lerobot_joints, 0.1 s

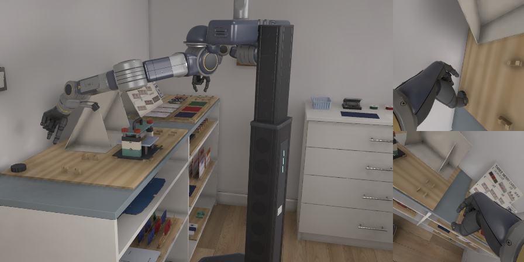R joints 95 74 -81 123 77 -69 6, 388 -299 214, -1 -1 -100, 94 34 -1, 17, tips 15 25 124, 15 69 125, 6 43 74, -10 40 66, -22 39 60. L joints 71 84 -104 73 76 -33 -19, 580 482 116, 14 37 -92, -93 38 1, 41, tips 15 -8 124, 15 -86 126, 6 -43 74, -10 -40 66, -21 -39 59. Torso joints 652. Base. Camera -665 1453 569, 50 -82 -27, -85 -53 1
{"right_j1.pos": 94.9, "right_j2.pos": 74.3, "right_j3.pos": -81.1, "right_j4.pos": 123.5, "right_j5.pos": 77.3, "right_j6.pos": -69.5, "right_j7.pos": 6.2, "right_grip.pos": 17, "right_thumb_x.pos": 14.8, "right_thumb_y.pos": 24.5, "right_thumb_z.pos": 124.0, "right_index_x.pos": 15.4, "right_index_y.pos": 69.0, "right_index_z.pos": 125.3, "right_middle_x.pos": 6.2, "right_middle_y.pos": 43.3, "right_middle_z.pos": 74.0, "right_ring_x.pos": -9.9, "right_ring_y.pos": 40.0, "right_ring_z.pos": 66.2, "right_little_x.pos": -21.5, "right_little_y.pos": 38.8, "right_little_z.pos": 59.6, "left_j1.pos": 70.6, "left_j2.pos": 83.6, "left_j3.pos": -104.5, "left_j4.pos": 73.1, "left_j5.pos": 76.1, "left_j6.pos": -32.7, "left_j7.pos": -19.0, "left_grip.pos": 43, "left_thumb_x.pos": 14.6, "left_thumb_y.pos": -8.1, "left_thumb_z.pos": 124.5, "left_index_x.pos": 15.1, "left_index_y.pos": -85.6, "left_index_z.pos": 125.7, "left_middle_x.pos": 6.4, "left_middle_y.pos": -43.4, "left_middle_z.pos": 74.2, "left_ring_x.pos": -10.1, "left_ring_y.pos": -40.0, "left_ring_z.pos": 66.2, "left_little_x.pos": -21.2, "left_little_y.pos": -39.0, "left_little_z.pos": 59.4, "t1.pos": 651.6, "forward.pos": 0.0, "left.pos": 0.0, "turn_left.pos": 0.0}

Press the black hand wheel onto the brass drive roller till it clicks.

{"right_j1.pos": 94.9, "right_j2.pos": 74.4, "right_j3.pos": -81.0, "right_j4.pos": 123.5, "right_j5.pos": 77.5, "right_j6.pos": -69.6, "right_j7.pos": 6.2, "right_grip.pos": 17, "right_thumb_x.pos": 14.3, "right_thumb_y.pos": 24.3, "right_thumb_z.pos": 124.0, "right_index_x.pos": 15.4, "right_index_y.pos": 68.7, "right_index_z.pos": 125.2, "right_middle_x.pos": 6.6, "right_middle_y.pos": 43.2, "right_middle_z.pos": 74.1, "right_ring_x.pos": -10.0, "right_ring_y.pos": 40.0, "right_ring_z.pos": 65.6, "right_little_x.pos": -21.3, "right_little_y.pos": 38.7, "right_little_z.pos": 59.7, "left_j1.pos": 65.0, "left_j2.pos": 80.5, "left_j3.pos": -104.5, "left_j4.pos": 59.9, "left_j5.pos": 75.3, "left_j6.pos": -29.5, "left_j7.pos": -21.3, "left_grip.pos": 43, "left_thumb_x.pos": 14.6, "left_thumb_y.pos": -8.2, "left_thumb_z.pos": 124.5, "left_index_x.pos": 14.3, "left_index_y.pos": -86.3, "left_index_z.pos": 125.6, "left_middle_x.pos": 6.4, "left_middle_y.pos": -44.0, "left_middle_z.pos": 74.5, "left_ring_x.pos": -10.2, "left_ring_y.pos": -39.9, "left_ring_z.pos": 66.2, "left_little_x.pos": -20.9, "left_little_y.pos": -38.9, "left_little_z.pos": 59.4, "t1.pos": 650.4, "forward.pos": 0.0, "left.pos": -0.1, "turn_left.pos": 0.0}
